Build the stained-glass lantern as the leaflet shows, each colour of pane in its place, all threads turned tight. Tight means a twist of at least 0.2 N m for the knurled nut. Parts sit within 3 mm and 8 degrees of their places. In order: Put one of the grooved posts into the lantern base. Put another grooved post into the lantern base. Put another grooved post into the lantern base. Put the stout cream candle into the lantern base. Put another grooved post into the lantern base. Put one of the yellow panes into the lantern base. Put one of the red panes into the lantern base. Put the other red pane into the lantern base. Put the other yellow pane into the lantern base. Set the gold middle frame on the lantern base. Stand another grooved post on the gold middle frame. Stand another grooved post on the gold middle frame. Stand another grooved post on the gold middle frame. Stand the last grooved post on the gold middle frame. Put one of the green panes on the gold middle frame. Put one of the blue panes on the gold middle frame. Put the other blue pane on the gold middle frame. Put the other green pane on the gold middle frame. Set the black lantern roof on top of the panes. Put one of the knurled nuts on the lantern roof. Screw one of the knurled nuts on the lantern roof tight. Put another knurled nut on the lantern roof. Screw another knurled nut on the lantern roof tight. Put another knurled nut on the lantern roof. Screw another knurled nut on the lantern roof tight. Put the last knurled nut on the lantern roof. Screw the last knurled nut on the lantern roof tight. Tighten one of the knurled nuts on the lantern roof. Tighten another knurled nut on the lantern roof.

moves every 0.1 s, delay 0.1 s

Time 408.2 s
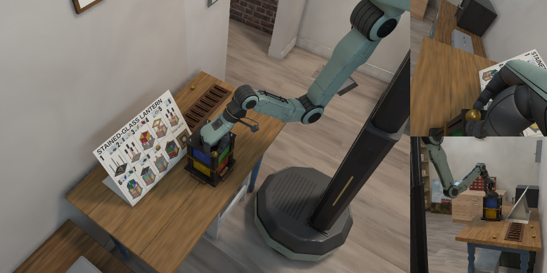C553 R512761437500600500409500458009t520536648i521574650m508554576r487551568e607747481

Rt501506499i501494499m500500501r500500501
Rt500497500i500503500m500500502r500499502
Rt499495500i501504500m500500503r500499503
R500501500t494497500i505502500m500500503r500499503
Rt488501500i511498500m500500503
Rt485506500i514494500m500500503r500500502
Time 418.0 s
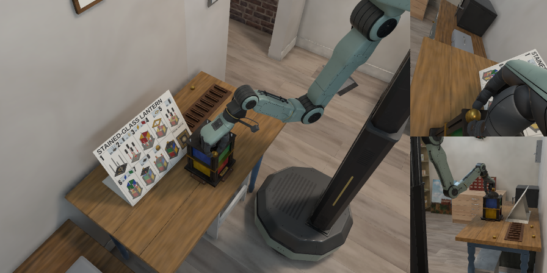C553 R512761437500600500409500458009t518536649i522574650m508554584r487550575e607747481

Rt502496500i499504500
Rt501496500
Rt494497500i504502500
Rt487501500i511498500
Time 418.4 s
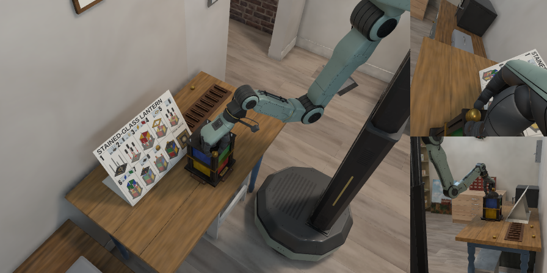C553 R512761437500600500409500458014t521533648i521578650m508554584r487550575e607747481

Rt483506500i515494500
Rt486509500i513492500
R500500500t495509499i505492499
Rt504510499i498491498
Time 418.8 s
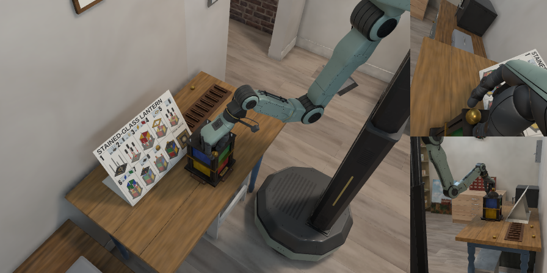C553 R512761437500600500409500458008t503537649i537573651m508554584r487550575e607747481

Rt508510499i494490498
Rt508505500i495493498
Rt508504500i496494498
Rt508504500i495495498
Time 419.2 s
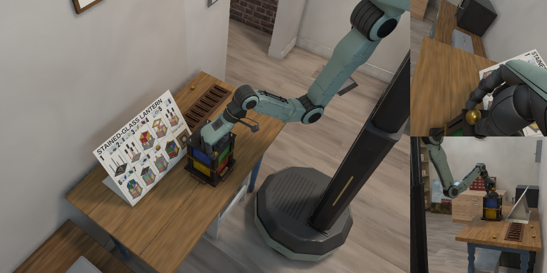C553 R512761437500600500409500458000t505543648i535567651m508554584r487550575e607747481

Rt510503499i494495498
Rt511504498i493495497
Rt512504498i493495497
Rt512506498i493494497
